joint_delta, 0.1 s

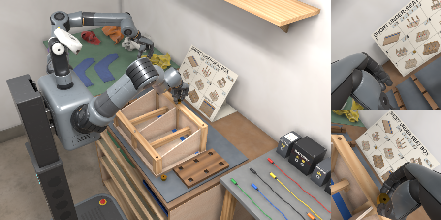R joints 143 58 -145 124 82 -18 65, 563 -94 215, -2 -1 -100, 90 44 -2, 19, tips 16 27 123, 25 63 124, 6 63 124, -13 42 56. L joints 121 89 -116 97 -83 52 -149, 599 279 274, 0 -1 -100, -100 -2 0, 54, tips 17 13 122, 24 -58 126, 6 -57 124, -12 -33 68. Torso joints 648. Base. Camera -204 -1165 1196, 42 66 -62, 84 -54 1

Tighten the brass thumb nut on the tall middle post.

R447527581520389330736485t504517496i499493498m500492497r500501500 L500501500500501500499499t500500500i500500500m500500500r500499500 B500500500
